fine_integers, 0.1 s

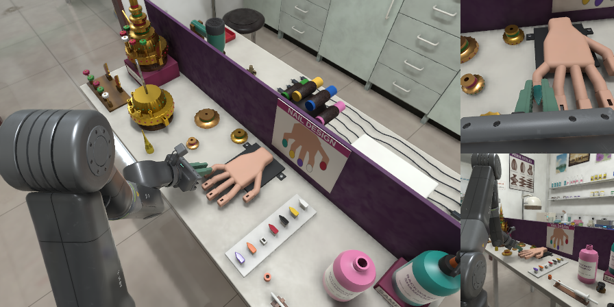R 562 206 54, 78 -20 -60, -25 -97 0, 12. Base. Camera 216 -161 792, 47 37 -80, 59 -81 -3
56227,20580,5437,26871,-3446,13504,1248,0,0,0

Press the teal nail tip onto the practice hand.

56249,20548,5553,26874,-3458,13473,2648,-9,-1,0
